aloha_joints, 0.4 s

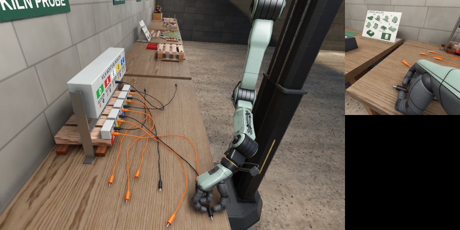R joints -74 10 81 -31 -57 89, 324 569 2, -3 48 -88, 100 6 0, 9, tips 22 36 129, 23 76 131, 8 52 89, -13 48 80. Torso joints 749. Base. Camera 491 939 622, -3 -85 -53, -100 0 6
[-1.283, 0.182, 1.420, -0.549, -0.995, 1.555, 0.08, 0.022, 0.036, 0.129, 0.023, 0.076, 0.131, 0.008, 0.052, 0.089, -0.013, 0.048, 0.080, 0.749, 0.000, 0.000, 0.000]

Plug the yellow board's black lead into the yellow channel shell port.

[-1.283, 0.185, 1.399, -0.555, -0.979, 1.567, 0.01, 0.022, 0.040, 0.129, 0.024, 0.067, 0.131, 0.008, 0.052, 0.090, -0.013, 0.048, 0.080, 0.749, 0.000, 0.000, 0.000]
